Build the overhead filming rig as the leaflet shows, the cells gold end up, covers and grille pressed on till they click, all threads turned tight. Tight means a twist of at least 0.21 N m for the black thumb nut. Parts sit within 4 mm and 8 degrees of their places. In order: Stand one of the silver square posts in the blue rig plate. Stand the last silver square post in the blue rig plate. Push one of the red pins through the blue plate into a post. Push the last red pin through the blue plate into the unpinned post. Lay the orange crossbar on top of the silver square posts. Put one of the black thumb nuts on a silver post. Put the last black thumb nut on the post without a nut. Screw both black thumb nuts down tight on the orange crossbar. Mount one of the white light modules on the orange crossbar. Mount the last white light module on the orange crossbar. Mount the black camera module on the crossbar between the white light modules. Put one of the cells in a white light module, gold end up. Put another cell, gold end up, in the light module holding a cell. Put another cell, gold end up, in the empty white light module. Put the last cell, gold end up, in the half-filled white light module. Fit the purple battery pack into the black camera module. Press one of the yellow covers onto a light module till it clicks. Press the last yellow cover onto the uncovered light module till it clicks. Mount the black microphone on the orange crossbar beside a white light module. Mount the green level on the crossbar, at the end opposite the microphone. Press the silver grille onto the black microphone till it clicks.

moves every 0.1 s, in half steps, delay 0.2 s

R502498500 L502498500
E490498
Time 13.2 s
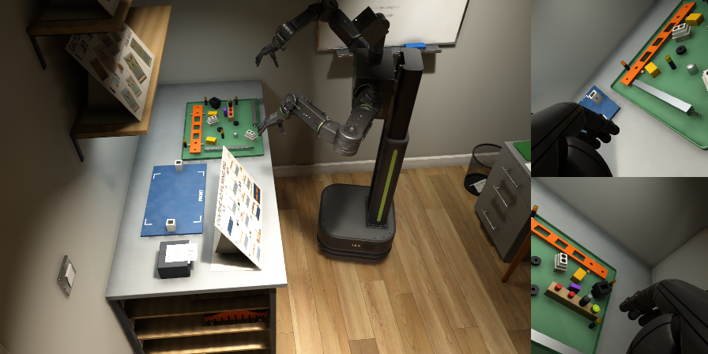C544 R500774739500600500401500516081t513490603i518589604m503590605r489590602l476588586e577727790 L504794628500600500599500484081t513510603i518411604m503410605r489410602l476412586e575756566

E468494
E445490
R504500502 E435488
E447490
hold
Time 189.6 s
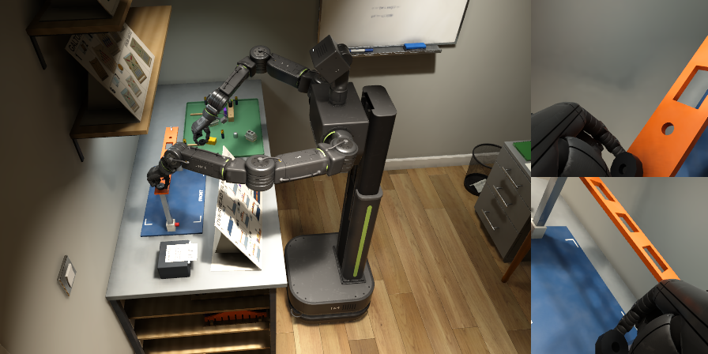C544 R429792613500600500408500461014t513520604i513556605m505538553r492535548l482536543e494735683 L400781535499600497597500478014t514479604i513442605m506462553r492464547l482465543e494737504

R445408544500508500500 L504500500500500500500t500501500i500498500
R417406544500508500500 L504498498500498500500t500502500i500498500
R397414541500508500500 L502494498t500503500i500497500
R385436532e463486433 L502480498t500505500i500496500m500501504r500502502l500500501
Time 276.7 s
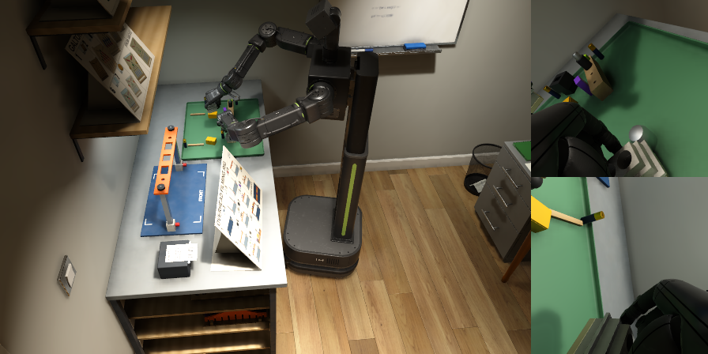C544 R428815712474585545413500450029t513510604i513565605m506538553r491536547l482535543e504741754 L453836676500600501509501400016t513481605i513441605m505464562r492466556l482467550e481765589

Lt501489497i501510497m500500497r500500497l500500498
Lt501487496i502513496l501500498
Lm500500497r500500498l501500498
L504490499t500487497i501513497m500500497r500500498l501500498
L504476499r500500498
L502460500t501487497m500500497r500500498l500500498
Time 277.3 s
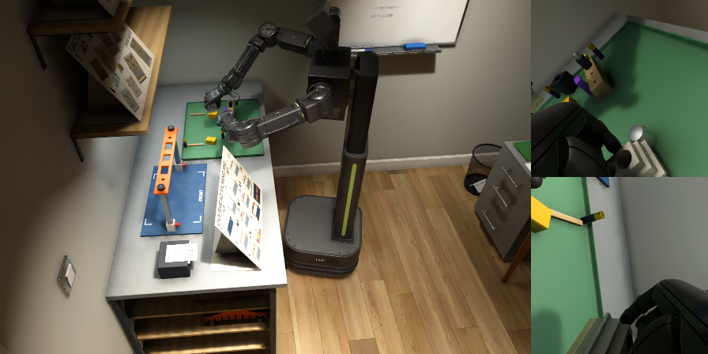C544 R428815712474585545413500450029t513510604i513565605m506538553r491536547l482535543e504741754 L453836676500600501509501400014t513479604i514443605m505464559r492466553l483467548e481765590

L502450500
L502446500500498500500m500500498r500500498l500500498
L502442500
L498434498500492500500m500499498r500499498l500499498
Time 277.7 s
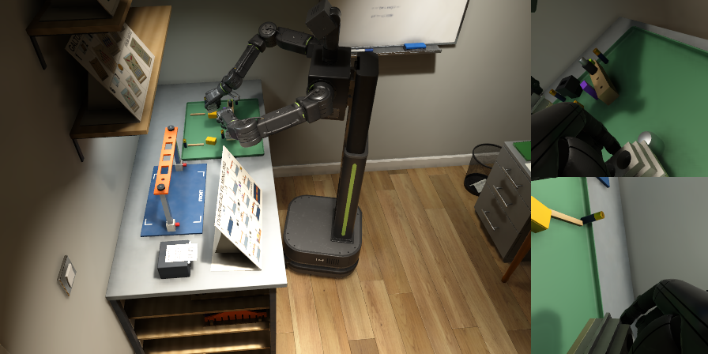C544 R428815712474585545413500450029t513510604i513565605m506538553r491536547l482535543e504741754 L453830676500600501509501400014t513479604i512443605m506464555r492466550l482467546e481762588

L487420498500482500500
L472406493500466500500e498442486
L451392488500450500500e496430490
L434384483500438500500r500499499l500499499
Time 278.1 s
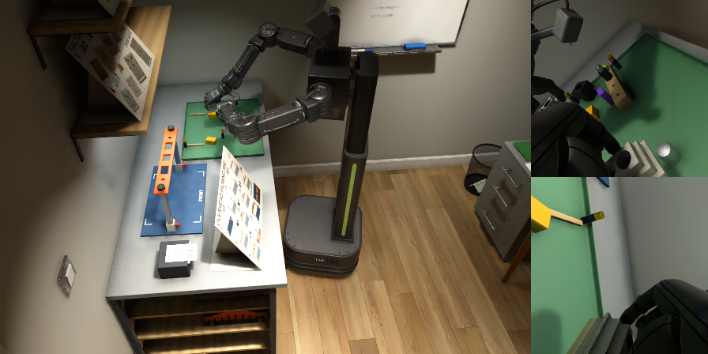C544 R428815712474585545413500450029t513510604i513565605m506538553r491536547l482535543e504741754 L452819676500600501515501401014t513479604i512443605m506463553r492465548l482466544e481757586

L422382481500428500500
L417386480500426500500
Rt500514498 L417392480500426500500
L424402481500432500500
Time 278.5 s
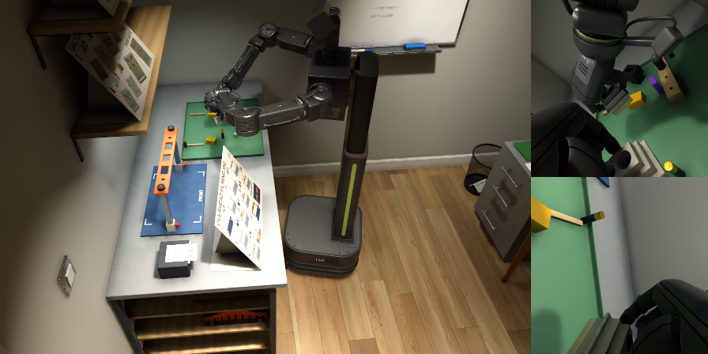C544 R428815712474585545413500450029t513510604i513565605m506538553r491536547l482535543e504741754 L441802673500600500547500412014t513479604i512443605m506463553r492465547l482465543e481746584

L434412485498440502500
L449428487498452502500
L462444490498464502500
L474460492500474500500e497476519
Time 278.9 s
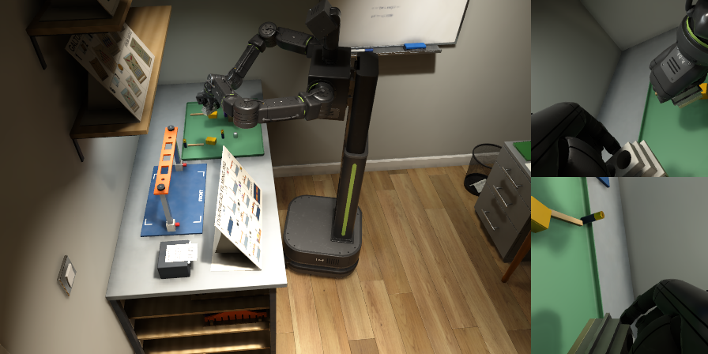C544 R428815712474585545413500450029t513510604i513564605m506538553r491536547l482535543e504741754 L429787670500600500575500434014t513479604i512443605m506463553r492465547l482465543e480738587

L487476496
hold
hold
hold
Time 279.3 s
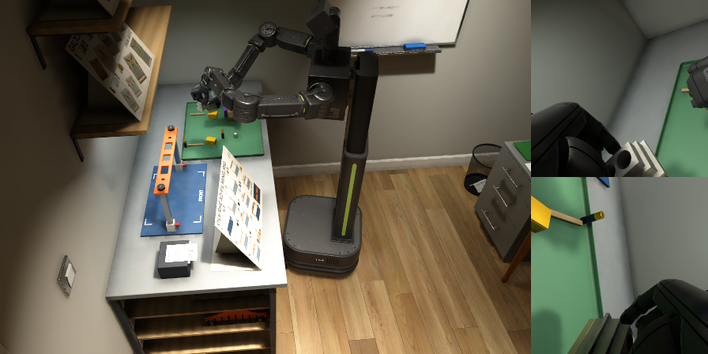C544 R428815712474585545413500450029t513510604i513564605m506538553r491536547l482535543e504741754 L425780669500600500584500446014t513479604i512443605m506463553r492465547l482465543e480734589

hold
B500506503
B500517509
L501500494500500502500 B499529515
L500500486t500487497r499499499 B499540521
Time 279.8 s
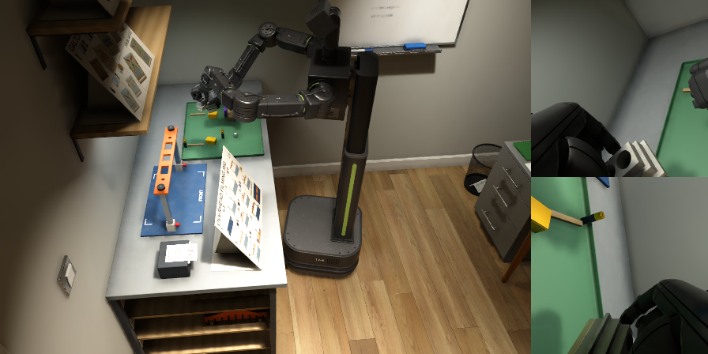C544 R428815711474585545414500450029t512510604i513564605m506538553r491536547l482535543e504741753 L425780669500600500584500446014t513479604i512443605m506463553r492465547l482465543e480733588

B499550526
B498557530
B497562532
B498564533
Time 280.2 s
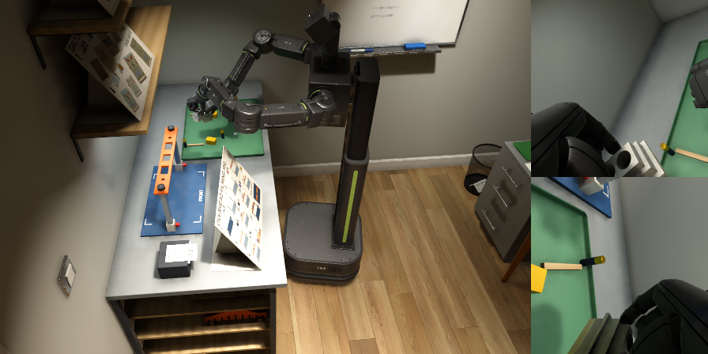C544 R423815687471585543417500445029t512510604i513564605m506538553r491536547l482535543e496741733 L422780644499600500587501451014t512479604i512443605m506463553r491464547l482465543e482733567

B498563533
B498560532
B498555529
B498547525
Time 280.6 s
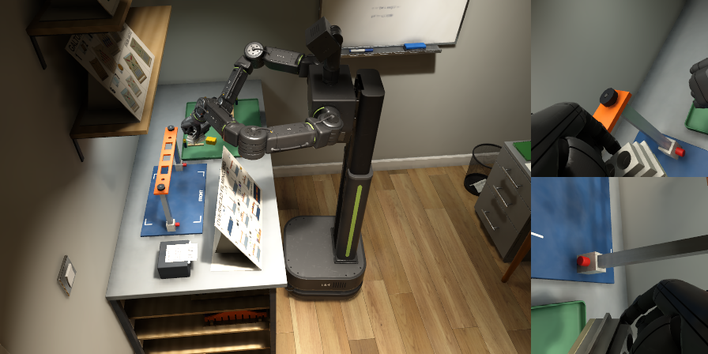C544 R418815646467585540422500437029t512510604i513564605m506538553r491536547l482535543e487741699 L421780603499600500591501459014t512479604i512443605m506463553r491464547l482465543e488733533

B499537519
B499526513
B500514507
hold
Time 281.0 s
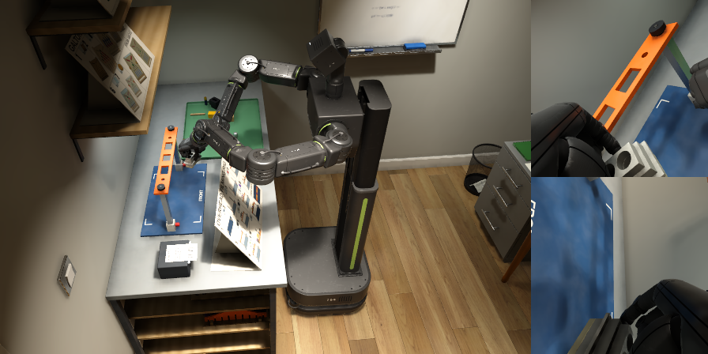C544 R417815613464585538427500432029t512510604i513564605m506538553r491536547l482535543e482741673 L424780571499600500594501466014t512479604i512443605m506463553r491464547l482465543e495733507

hold
hold
hold
Rt502515499i501485497 L504498494
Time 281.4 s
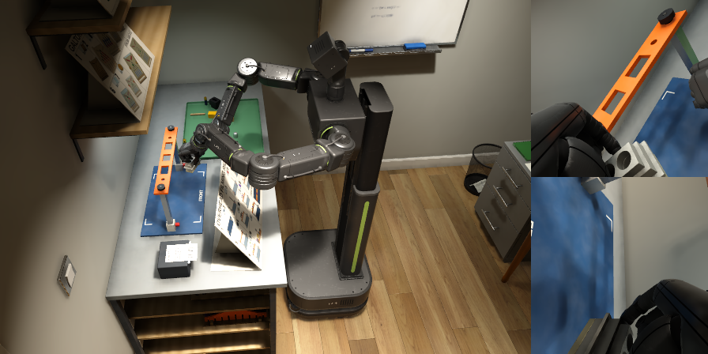C544 R417815609464585537428500431029t512510604i513564605m506538553r491536547l482535543e481741668 L424780567499600500595501467014t512479604i512443605m506463553r491464547l482465543e497733502

hold
hold
hold
L502478496500484500500
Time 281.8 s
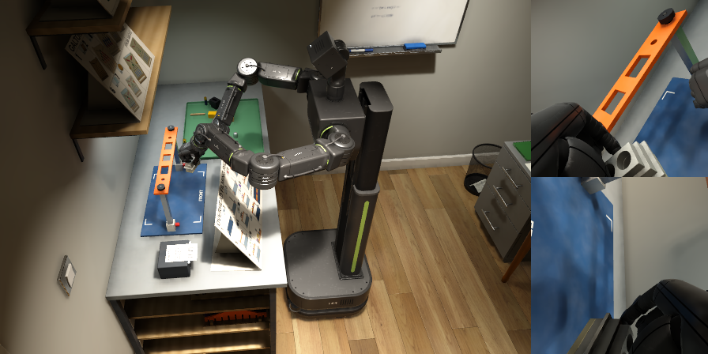C544 R417815608464585537428500431029t513510605i513564605m506538553r491536547l482535543e481741668 L424780566499600500595501468014t512479604i512443605m506463553r491464547l482465543e497733502

L495458490500468500500
L463442483500454500500
Rt500515498 L427440481500450500500
L399456481500456500500
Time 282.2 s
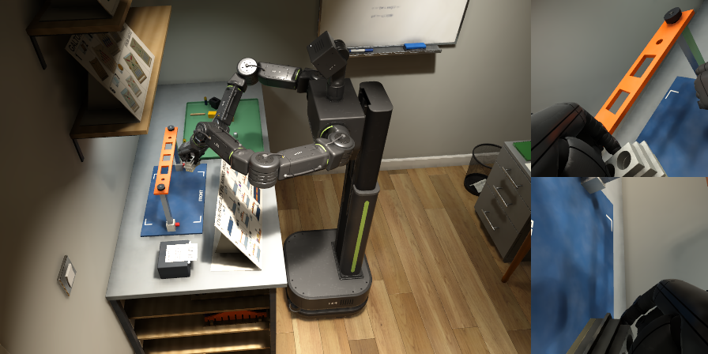C544 R417815609464585537428500431029t514510605i513564605m506538553r491536547l482535543e481741668 L424778566499600500596501474014t512479604i512443605m506463553r491464547l482465543e497732502

L387474484500464502500
L396496489500476502500
L416514490500484502500
L448526495e480524559
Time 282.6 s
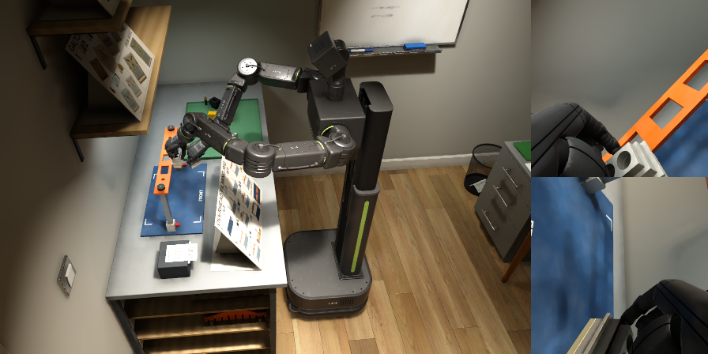C544 R417815609464585537428500431029t513510605i513564605m506538553r491536547l482535543e481741668 L410771563500600500600500498014t512479604i512443605m506463553r491464547l482465542e492730513

L476532496e488516533
L494524498e493514514
L500514498e495510508
Le498506506
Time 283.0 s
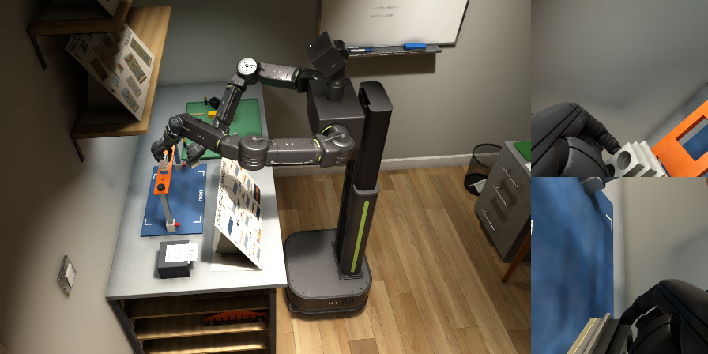C544 R417815609464585537428500431029t513510605i513564605m506538553r491536547l482535543e481741668 L399774562500600500600500505014t512479604i512443605m506463553r491464547l482465542e488733523

hold
hold
Rt499515498
L504498500
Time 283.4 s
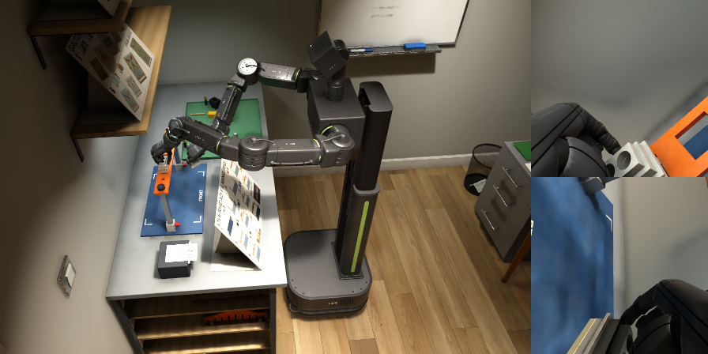C544 R417815609464585537428500431029t513510605i513564605m506538553r491536547l482535543e481741668 L399776561500600500600500505014t512479604i512443605m506463553r491464547l482465542e488733523

hold
L504498498
hold
hold
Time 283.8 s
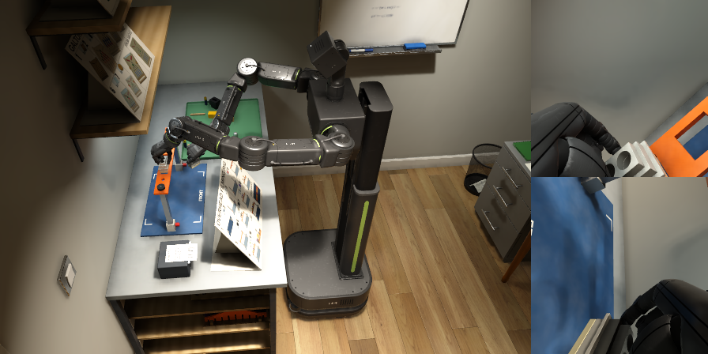C544 R417815609464585537428500431029t512510605i513564605m506538553r491536547l482535543e481741668 L399776562499600500600501505014t512479604i512443605m506463553r491464547l482465542e488733523

hold
L502498498500498502500
L502498498502496502500
L502500498
L504502498
L504504498500500500500
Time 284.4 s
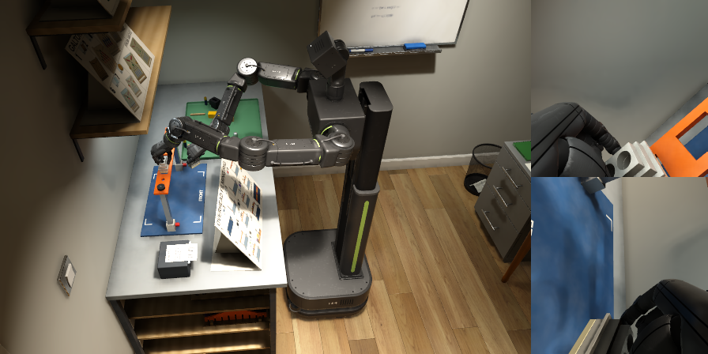C544 R417815609464585537428500431029t512510605i513564605m506538553r491536547l482535543e481741668 L399776561499600500600501506014t512479604i512443605m506463553r491464547l482465542e488733523

L504506498
L502506500
Rt502515498 L502508500
L504510500
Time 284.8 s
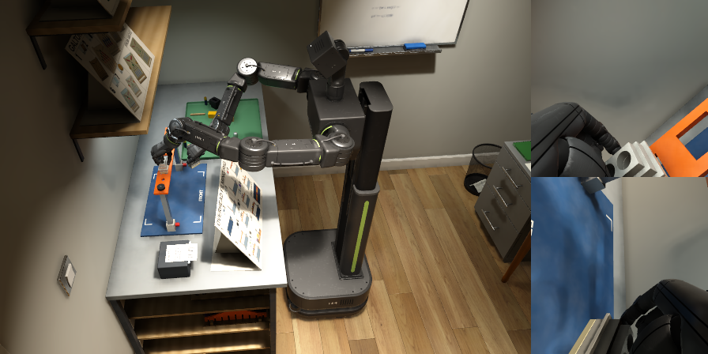C544 R417815609464585537428500431029t512510605i513564605m506538553r491536547l482535543e481741668 L399776561499600500600501506014t512479604i512443605m506463553r491464547l482465542e488734523

L504512500
L504516498
L502498498
L502494494
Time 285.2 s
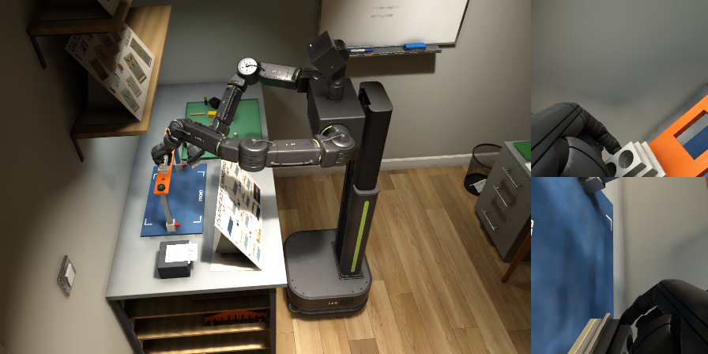C544 R417815609464585537428500431029t513510605i513564605m506538553r491536547l482535543e481741668 L399778562499600500600501506014t512479604i512443605m506463553r491464547l482465542e488734523

L502492494
hold
hold
hold
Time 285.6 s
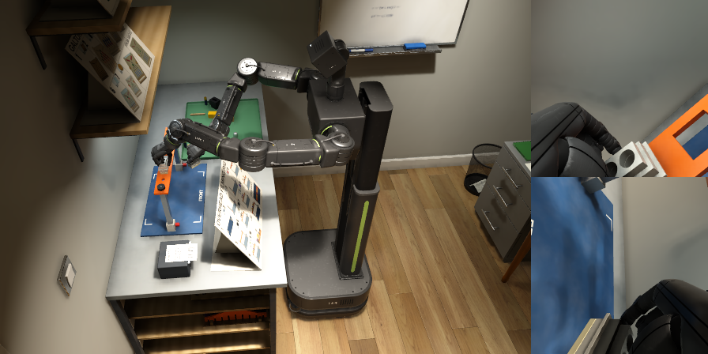C544 R417815609464585537428500431029t513510605i513564605m506538553r491536547l482535543e481741668 L398778561499600500600501506014t513479604i513443605m506463553r491464547l482465542e488735523

L504494496
L504488496
L504482496
L504482498
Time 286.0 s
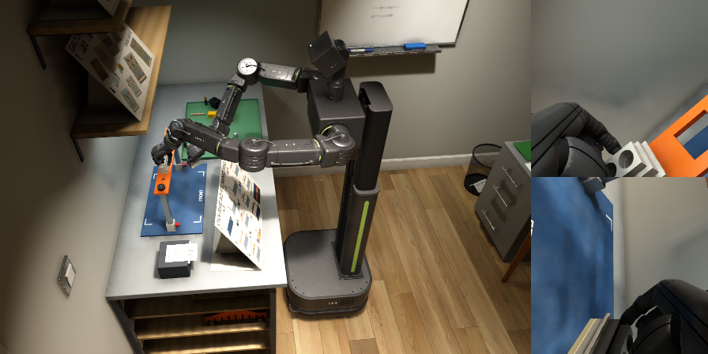C544 R417815609464585537428500431029t513510605i513564605m506538553r491536547l482535543e481741668 L398777561499600500600501506014t513479604i513443605m506463553r491464547l482465542e488734523

L504484500
hold
hold
hold
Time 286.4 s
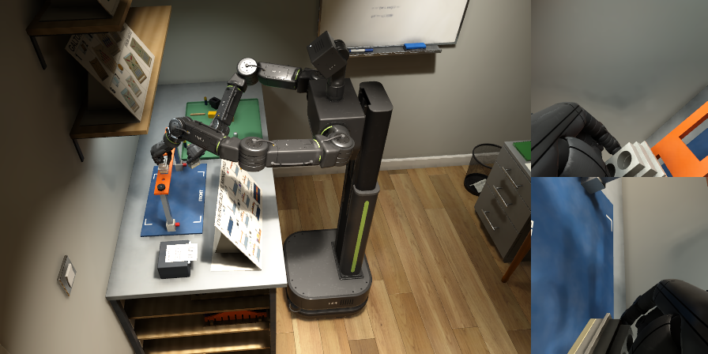C544 R417815609464585537428500431029t513510605i513564605m506538553r491536547l482535543e481741668 L399775561499600500600501506014t512479604i512443605m506463553r491464547l482465542e488733523

hold
L504500500502500500500
L504504502504500500500
L504506502504498500500
L502508500t502487497i502513496
L502506500
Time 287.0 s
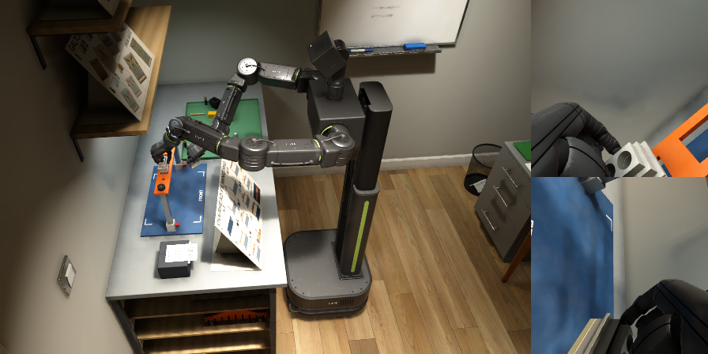C544 R417815609464585537428500431029t513510605i513564605m506538553r491536547l482535543e481741668 L399775561499600501600501506014t512479604i512443605m506463553r491464547l482465542e488733523

L502506500502500500500
L504506500
L504506498
L504508498
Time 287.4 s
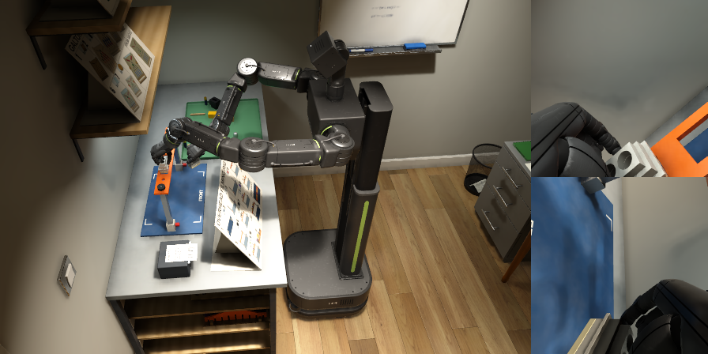C544 R417815609464585537428500431029t513510605i513564605m506538553r491536547l482535543e481741668 L398776561499600502600501507014t513479604i512443605m506463553r491464547l482465542e488734523

L504510498
L504512500
Rt500515498 L504514500
L504514502
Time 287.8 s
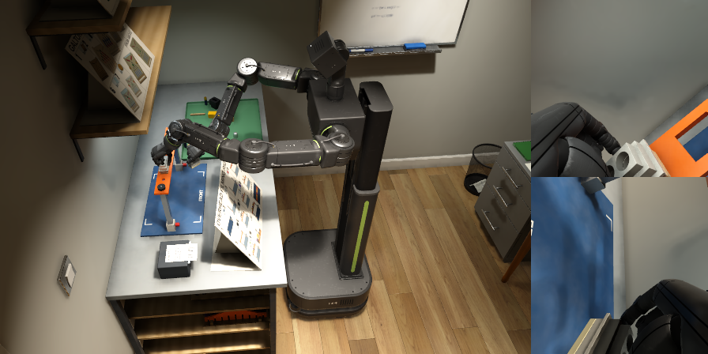C544 R417815609464585537428500431029t513510605i513564605m506538553r491536547l482535543e481741668 L398778561499600503600501507014t513479604i512443605m506463553r491464547l482465542e488735522

L504516502
L504498500
L502498502
hold
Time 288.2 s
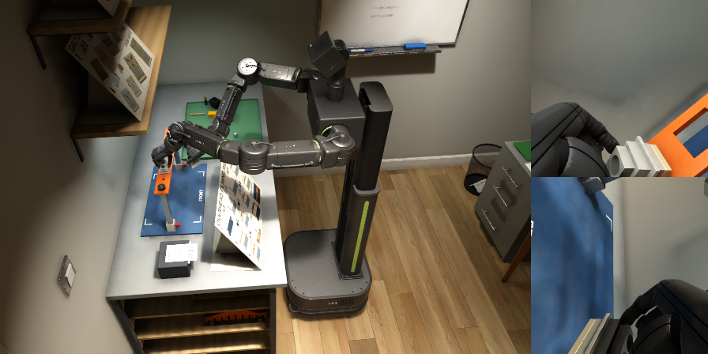C544 R417815609464585537428500431029t512510605i513564605m506538553r491536547l482535543e481741668 L399779561499600503600501507014t511479604i512443605m506463553r491464547l482465542e488736522

hold
hold
hold
hold
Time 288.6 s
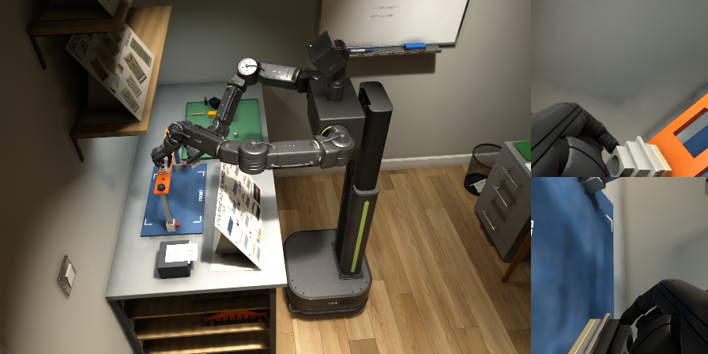C544 R417815609464585537428500431029t512510605i513564605m506538553r491536547l482535543e481741668 L398779561499600503600501507014t511479604i512443605m506463553r491464547l482465542e488736522

hold
L504496502
L504490502
L504484502
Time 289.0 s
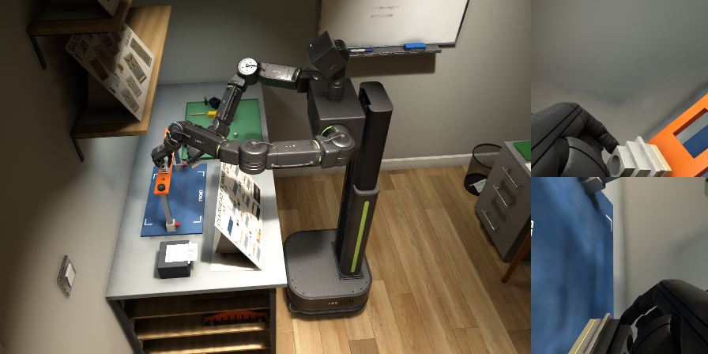C544 R417815609464585537428500431029t512510605i513564605m506538553r491536547l482535543e481741668 L398779561499600503600501507014t511479604i512443605m506463553r491464547l482465542e488736522

L504478500
L504476500
L504478498
hold
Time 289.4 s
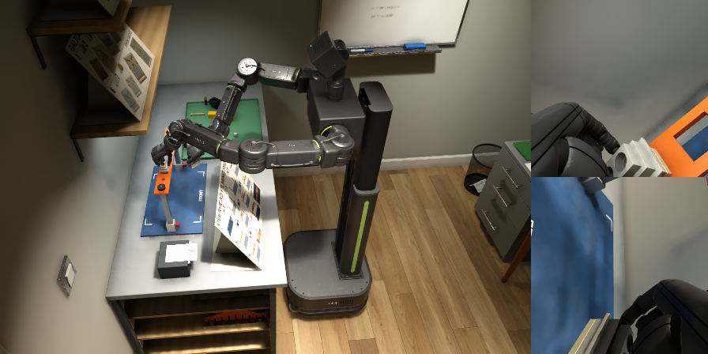C544 R417815609464585537428500431029t512510605i513564605m506538553r491536547l482535543e481741668 L398777562499600503600501507014t512479604i512443605m506463553r491464547l482465542e488735522

hold
hold
L502498500
hold
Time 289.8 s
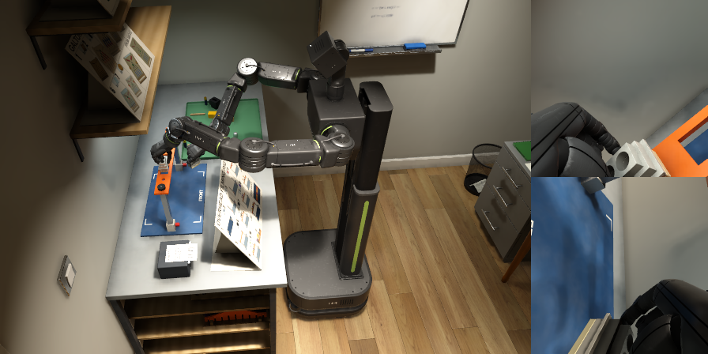C544 R417815609464585537428500431029t512510605i513564605m506538553r491536547l482535543e481741668 L398775561499600503600501507014t513479604i512443605m506463553r491464547l482465542e488734522

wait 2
L504498500496500500500
L504500500492502499500
L504500500488502497500
L504502502484502497500
